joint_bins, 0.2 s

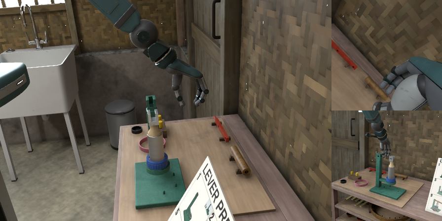R joints -10 41 97 4 -8, 679 115 217, 3 -8 -100, 96 27 1, 26, tips 15 26 124, 24 68 125, 6 68 125. Torso joints 750. Base. Camera 761 -727 584, -16 89 -42, 99 15 -7

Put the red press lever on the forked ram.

119 150 104 129 138 74 128 128 128 128 128 128 128 128 128 128 128 128 128
